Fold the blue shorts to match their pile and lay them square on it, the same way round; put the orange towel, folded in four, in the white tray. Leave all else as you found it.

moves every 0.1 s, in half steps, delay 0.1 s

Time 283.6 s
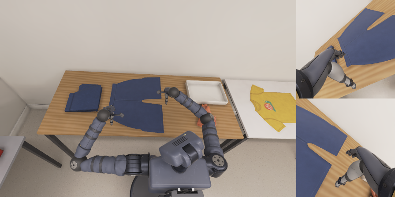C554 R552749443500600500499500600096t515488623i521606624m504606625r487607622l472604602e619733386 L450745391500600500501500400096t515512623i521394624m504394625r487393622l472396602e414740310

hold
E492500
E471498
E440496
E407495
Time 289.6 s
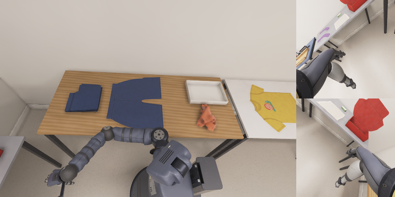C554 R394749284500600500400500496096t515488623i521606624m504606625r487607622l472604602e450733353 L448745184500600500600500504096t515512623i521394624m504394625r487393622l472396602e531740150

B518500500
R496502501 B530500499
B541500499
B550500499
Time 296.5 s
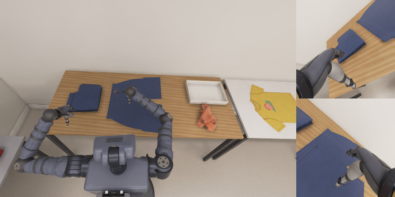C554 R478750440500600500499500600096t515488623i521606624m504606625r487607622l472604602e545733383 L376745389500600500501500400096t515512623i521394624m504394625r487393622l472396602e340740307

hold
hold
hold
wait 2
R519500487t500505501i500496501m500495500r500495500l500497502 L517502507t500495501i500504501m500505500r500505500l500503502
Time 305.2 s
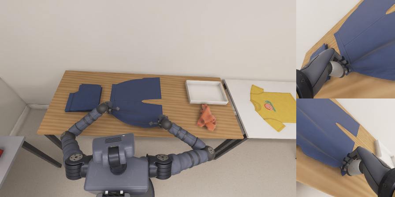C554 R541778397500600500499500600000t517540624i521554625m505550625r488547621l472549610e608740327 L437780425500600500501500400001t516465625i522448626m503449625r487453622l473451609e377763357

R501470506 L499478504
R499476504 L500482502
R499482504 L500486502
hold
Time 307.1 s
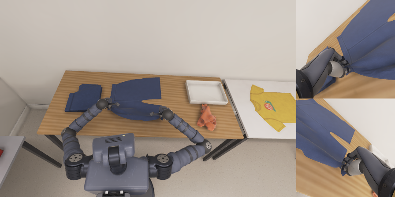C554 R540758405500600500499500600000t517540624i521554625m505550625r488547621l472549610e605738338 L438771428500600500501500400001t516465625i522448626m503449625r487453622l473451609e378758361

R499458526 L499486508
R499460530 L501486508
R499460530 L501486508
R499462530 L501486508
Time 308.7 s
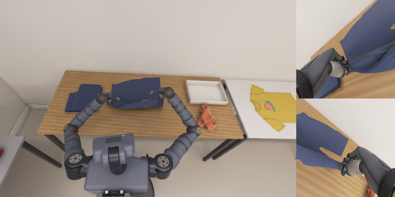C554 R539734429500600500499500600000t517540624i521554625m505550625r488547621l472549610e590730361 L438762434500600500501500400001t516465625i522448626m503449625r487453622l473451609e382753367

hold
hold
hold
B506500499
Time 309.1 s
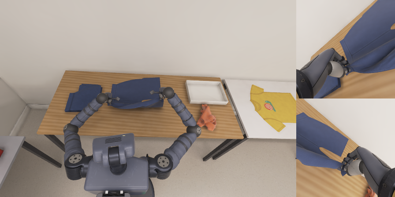C554 R539734429500600500499500600000t517540624i521554625m505550625r488547621l472549610e590730361 L438762434500600500501500400001t516465625i522448626m503449625r487453622l473451609e382753367

B518500499
B532500500
B545500500
B554500500
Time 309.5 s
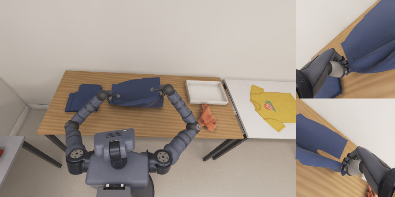C554 R539733435500600501499499600000t517540624i521554625m505550625r488547621l472549610e590730368 L438761440500600501501501400001t516465625i522448626m503449625r487453622l473451609e382753374

B559500500
B560500500
L500498500 B556500500
B549500500
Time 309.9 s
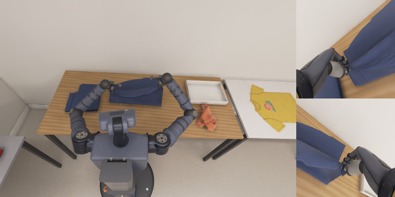C554 R539734464500600500499500600000t517540624i521554625m505550625r488547621l472549610e590730392 L438762469500600500501500400001t516465625i522448626m503449625r487453622l473451609e382753398

B539500500
B526500500
B512500500
hold
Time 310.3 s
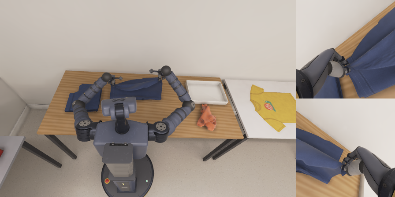C554 R539734480500600499499501600000t517540624i521554625m505550625r488547621l472549610e589730410 L438763485500600499501499400001t516465625i522448626m503449625r487453622l473451609e382753416

hold
hold
hold
hold
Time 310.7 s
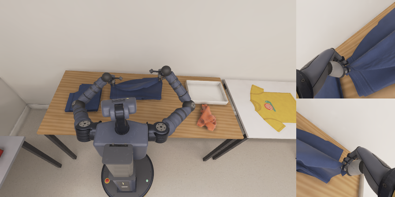C554 R539734479500600500499500600000t517540624i521554625m505550625r488547621l472549610e589730410 L438762484500600500501500400001t516465625i522448626m503449625r487453622l473451609e382753417

hold
hold
hold
hold
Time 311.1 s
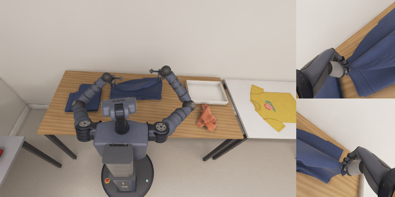C554 R539734479500600500499500600000t517540624i521554625m505550625r488547621l472549610e589730410 L438762484500600500501500400001t516465625i522448626m503449625r487453622l473451609e382753417

hold
hold
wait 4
R500502512 L500502502498500500500
R499506526 L499504506496500499500
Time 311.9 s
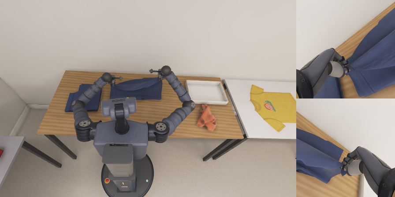C554 R539734479500600500499500600000t517540624i521554625m505550625r488547621l472549610e589730410 L438762484500600500501500400001t516465625i522448626m503449625r487453622l473451609e382753417

R498510532 L501506508494500501500
R498510532498500500500 L501506506494500501500
R500510533 L499506506494500499500
R498510532 L499506508494500499500
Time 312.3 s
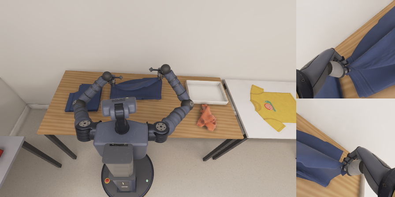C554 R538736485500600499499501600000t517540624i521554625m505550625r488547621l472549610e587730413 L438763485500600496501496400001t516465625i522448626m503449625r487453622l473451609e383752418

R498514532 L499508508494500501500
R499516536500500500500 L501508508492500501500
R499518536 L501508508492500501500
R499518536498500500500 L500508510492500499500
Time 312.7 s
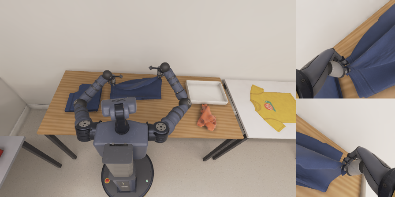C554 R538738492500600499499501600000t517540624i521554625m505550625r488547621l472549610e583731416 L438765487500600492501492400001t516465625i522448626m503449625r487453622l473451609e385752419

R499520538 L498508510492500499500
R499522538 L498508510492500501500
R499524536500500500500 L500510510492500501500
R499526536 L500510510490500500500
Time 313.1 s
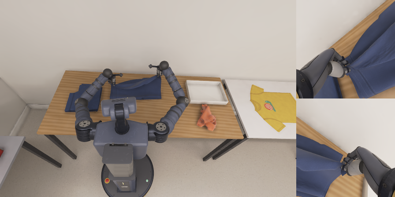C554 R538743501500600497499503600000t517540624i521554625m505550625r488547621l472549610e578731419 L437767489500599484501484401001t516465625i522448626m503449625r487453622l473451609e387751420

R500528535498500500500 L500510512490500500500
R498530534 L498510512492500501500
R500530533 L500510512492500501500
R501532531498500500500 L500510510492500499500
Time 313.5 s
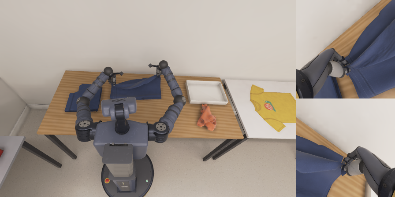C554 R538748508500600496499504600000t517540624i521554625m505550625r488547621l472549610e574732422 L438769491500598478501478402001t516465625i522448626m503449625r487453622l473451609e390749422

R501534531 L500510510490500498500
R499534528 L498508510492500501500
R499536526498500500500 L498508510492500501500
R500534524 L500508510492500501500
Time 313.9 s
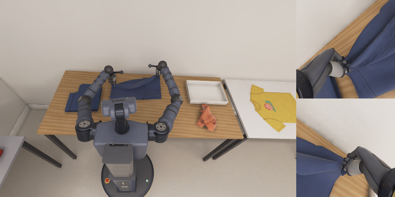C554 R538757516501600495498505600000t517540624i521554625m505550625r488547621l472549610e569734424 L437772493500596470501470404001t516465625i522448626m503449625r487453622l473451609e393748424

R500534522 L500510510492500501500
R498534520500500500500 L499508508494500501500
R499534518498500500500 L499506508494500499500
R499532516 L501506508494500499500
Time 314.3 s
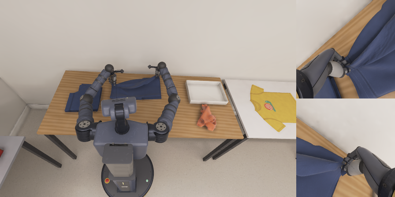C554 R538765521500600493498507600000t517540624i521554625m505550625r488547621l472549610e564735426 L437774495500594465501465406001t516465625i522448626m503450625r487453622l473451609e396746426

R501530514 L499508508494500501500
R499530514 L499508506494500501500
R500530512498502500500 L499506506494500501500
R498528510 L499504506496500499500
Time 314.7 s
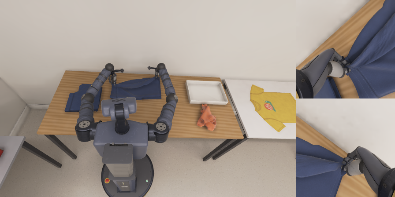C554 R538771524501600492498508600000t517540624i521554625m505550625r488547621l472549610e560736428 L437775497500592461501461408001t516465625i522448626m503450625r487453622l473451609e399745427

R499516506500500500500 L499502504498500500500
hold
hold
hold
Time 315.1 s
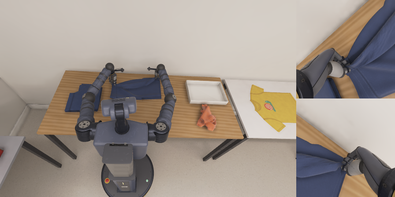C554 R538775525501600492499508600000t517540624i521554625m505550625r488547621l472549610e558737429 L437776498500591458501458409001t516465625i522448626m503450625r487453622l473451609e400744428

hold
R501484492 L498498498
R501470484e523490494 L499494494
R502462480 L499492492
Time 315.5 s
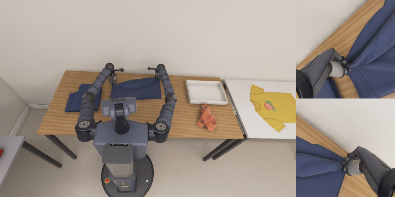C554 R538774525501600492499508600000t517540624i521554625m505550625r488547621l472549610e559737428 L437776497500591458501458409001t516465625i522448626m503450625r487453622l473451609e400744428

R502460478 L499492492
R502460476 L499492492498500500500
R500460476 L499492492
R501458472 L499490492
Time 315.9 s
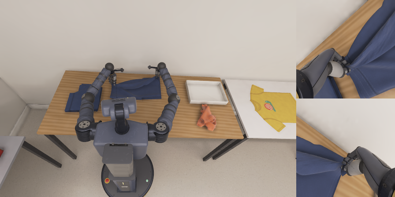C554 R538765519501600492499508600000t517540624i521554625m505550625r488547621l472549610e564735426 L437774495500591458501458409001t516465625i522448626m503450625r487453622l473451609e399744427

R502456468 L499490492
R502454466 L500490490
R501454464 L500490490
R501456460 L498488489
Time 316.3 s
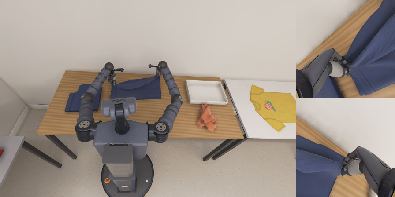C554 R538756513501600492499508600000t517540624i521554625m505550625r488547621l472549610e570733424 L437772494500591458501458409001t516465625i522448626m503450625r487453622l473451609e398744427

R502458458 L498488489
R502460456498500502500 L498488489
R502462454 L498488489
R503464452496500499500 L500488490
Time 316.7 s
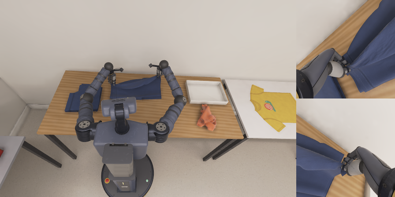C554 R539747503500600492499508600000t517540624i521554625m505550625r488547621l472549610e575732421 L437770491500591458501458409001t516465625i522448626m503450625r487453622l473451609e397744426

R501464451 L500488488
R503466452496500499500e523484486 L500490488
R501470449 L498490489
R503472450496500501500 L499490492
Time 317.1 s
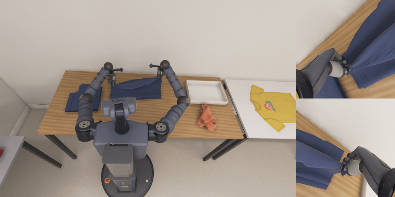C554 R539740494500600490499510600000t517540624i521554625m505550625r488547621l472549610e580730418 L437768489500591458501458409001t516465625i522448626m503450625r487453622l473451609e395744426

R503476452 L499490492
R502476456 L499490492e488492498
R500480455498500500500 L498490491e486488499
R500482457496500499500e519484485 L498492491e486488499
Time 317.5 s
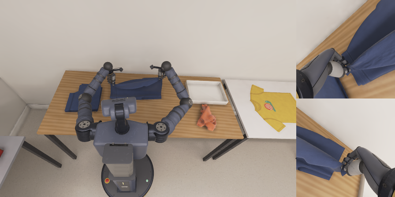C554 R540734482500599489499511599000t517540624i521554625m505550625r488547621l472549610e585728415 L437765487500591458501458409001t516465625i522448626m503450625r487453622l473451609e394744426

R501484460e524474480 L499494492e488490498
R503486462e527472476 L499492494e490490498
R503488464498500500500e524476478 L499492494e492490501
R502492476e512484488 Le492494499
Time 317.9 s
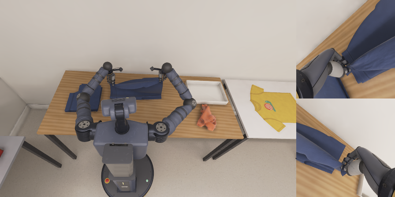C554 R540731474501599487499513599000t517540624i521554625m505550625r488547621l472549610e590724411 L436764486500591458501458409001t516465625i522448626m503450625r487453622l473451609e391741426

R499496492
hold
L500500500
hold
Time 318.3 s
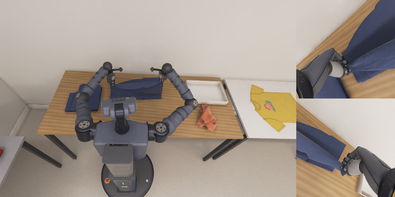C554 R540730472501599487499513599000t517540624i521554625m505550625r488547621l472549610e591722409 L436764486501591458501458409001t516465625i522448626m503450625r487453622l473451609e390740425

R501504506498500502500 L500502500
R501512518 L499504504
R501518527498498500500 L499508506498500500500
R501518529496500499500 L499508506
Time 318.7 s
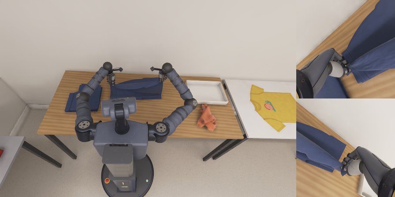C554 R540732474500599485499515599000t517540624i521554625m505550625r488547621l472549610e591723410 L436764486501591458501458409001t516465625i522448626m503450625r487453622l473451609e391740426

R499518528496500499500 L499508504498500500500
R499518528498500500500 L499508504
R501520531498500500500 L499508506498500502500
R500522533 L499508506
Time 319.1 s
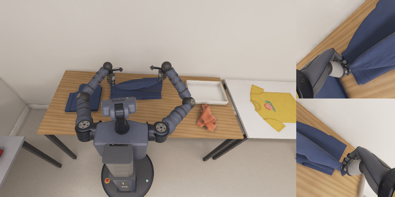C554 R540736480500599483499517598000t517540624i521554625m505549625r488547621l472549610e588724412 L436766487501590456501456410001t516465625i522448626m503450625r487453622l473451609e391741426

R500526535498500500500 L499508506498500500500
R499526536 L499512506498500500500
R499526538498500500500 L499512508498500500500
R499528538 L499512508498500500500
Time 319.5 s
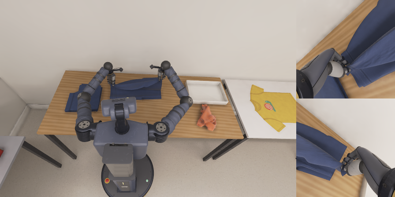C554 R540741487500598481499519598000t517540624i521554625m505549625r488547621l472549610e584725415 L436768488501589455501455411001t516465625i522448626m503450625r487453622l473451609e393741426

R499530540 L499510508498500500500
R499532540498500500500 L499510508498500500500
R501534539 L499512508498500500500
R499536536498500500500 L501512508496500501500
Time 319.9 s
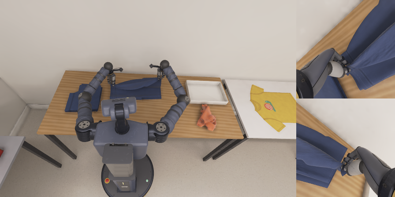C554 R540748496501598479498521598000t517540624i521554625m505549625r488547621l472549610e579727419 L436770490501589453501453412001t516465625i522448626m503450625r487453622l473451609e394741427

R499538536 L501512508
R500538535498502500500 L499512508498500500500
R498538532 L499512508498500500500
R498538532498500500500 L499512508498500500500
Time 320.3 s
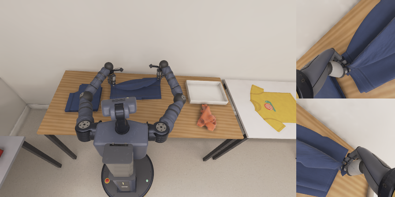C554 R540757505501597477499523597000t517540624i521554625m505549625r488547621l472549610e574729423 L436774492501587451501451413001t516465625i522448626m503450625r487453622l473451609e396741427

R501538531 L499510506498500500500
R501538527498500500500 L499510506498500500500
R500536522498500500500 L499510506498500500500m502510494
R498534522498500500500 L499508506498500500500
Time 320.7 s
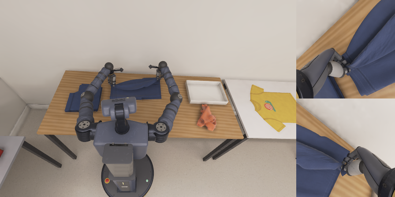C554 R540766511501597475499525597000t517539624i521554625m505549625r488547621l472549610e568730426 L436776494501586450501450414001t516465625i522448626m503450625r487453622l473451609e398741428

R498532520498500500500 L499508506
R501532518 L499508506498500502500
R501532518498500500500 L499508506
R499530516 L499508506498500500500
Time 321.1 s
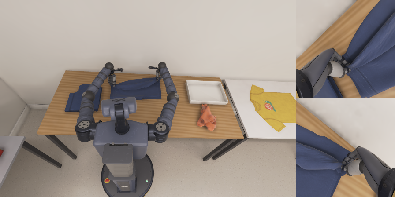C554 R540772515501597474499526597000t517539624i521554625m505549625r488547621l472549610e562732428 L435778495501586448501448414001t516465625i522448626m502450625r487453622l473451609e400740429

R499526514 L497508506
R500528512498500500500 L499506504
R500520510 L500504502
hold
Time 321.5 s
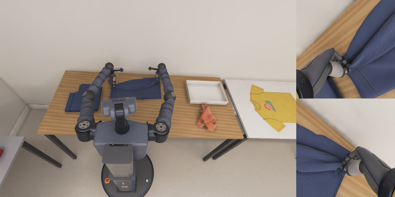C554 R539779518501596472499528596000t517539624i521554625m505549625r488547621l472549610e556732430 L435780496501585448501448415001t516465625i522448626m502450625r487453622l473451609e402740429

hold
hold
hold
Rt503536480i498480490 L500498502t505458478m503509495r500499500
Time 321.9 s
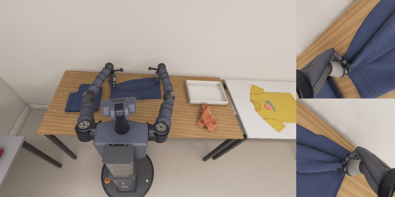C554 R540779519501596472499528596000t517539624i521554625m505549625r488547621l472549610e554732431 L435780496501585448501448415001t516465625i522448626m502450625r487453622l473451609e402740429

R500498502502500500500t501524488i499489494m499498497r499507502l499506501 Lt502471487i498513494m502501497r499492501l498494501
Rt499498498i499508499m499515500r499518502l498520501 Lt500498497i499491500m501485500r499482501l497482501
R500498502502500500500t497479501i499517500m499528502r499529502l499526500 L500498502t499518500i499477500m500480500r499474500l499473500
R500498502502500500500t498473502i500522501m500524501r500519499l501522499 L500496502t499523500i499477498m500478500r500481500l501478499
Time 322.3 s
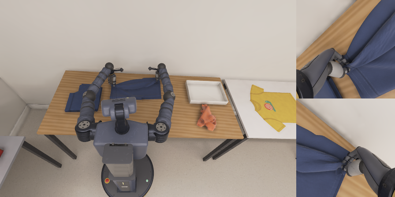C554 R540779519501596473499527596003t517540622i521559624m504557624r486559623l471562611e555732430 L435780496501585448501448415006t516463623i522443626m504441625r487441623l470439611e402740429

R500498502502500500500i500517501m500515500r501509498 L500496502502500500500t499521500i499482498r501491499
R500498502502500500500t500492500i500507500m500504499r501505498l501505499 L502496502t500508499i500493499m500493500r501494499l502495499
R500496502502500500500 L500498502502500500500t500501500i500499500
R500496502502500500500 L500496502i500501501
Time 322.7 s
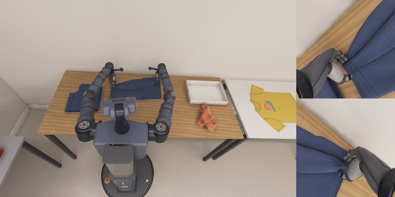C554 R539779520500597475498525597047t515516625i521578626m504578625r487574622l472578610e555732430 L435779497501586448501448414047t515485624i521422625m504423625r487426622l472422609e402739429

R500496502504500501500 L500498502502500500500l500499500
R500498502 L502496502t500499500
R502498502 L500498502
L500498502
